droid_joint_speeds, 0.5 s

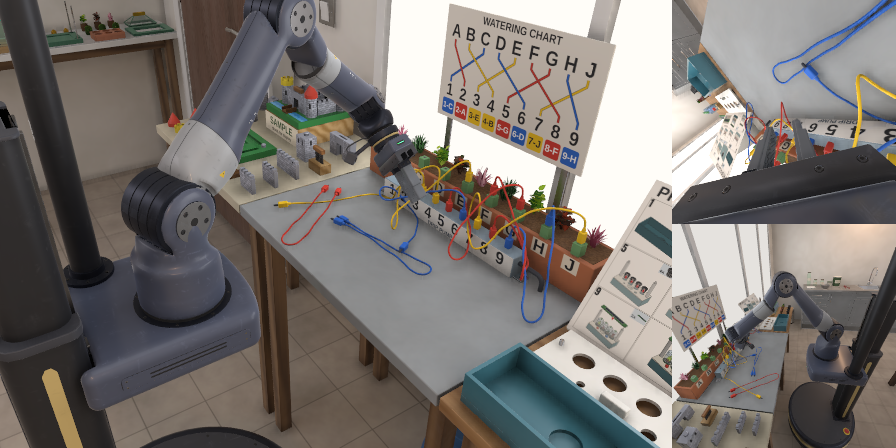R joints -18 51 75 -49 70 51, 582 4 944, 12 -70 -70, 21 71 -68, 26. Torso joints 518. Base. Camera -159 -787 1532, 48 70 -53, 83 -55 1

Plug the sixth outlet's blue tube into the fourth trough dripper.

[0.23, 0.13, -0.30, 0.75, 0.31, -1.26, 0.77, 0.000, 0.000, 0.000, 0.000]
